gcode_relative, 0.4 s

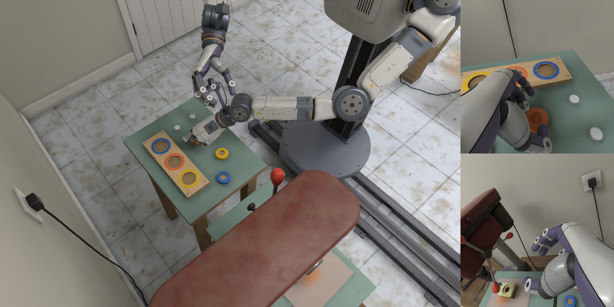R 660 13 1075, 7 88 -46, 100 -8 0, 44, tips 15 17 124, 24 76 125, 6 76 125, -10 41 66, -21 39 60. L 672 -145 766, 4 -57 -82, -100 -6 0, 33, tips 16 -14 109, 16 -80 110, 6 -44 75, -10 -41 66, -22 -40 60. Base. Camera 1010 499 1734, -33 -43 -84, -77 64 -3

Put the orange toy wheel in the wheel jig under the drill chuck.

T1 G91 G1 X0.0 Y0.0 Z0.0 A0.0 B0.0 C0.0 S44.3
T2 G91 G1 X1.0 Y0.5 Z-35.2 A0.0 B0.0 C0.0 S32.7
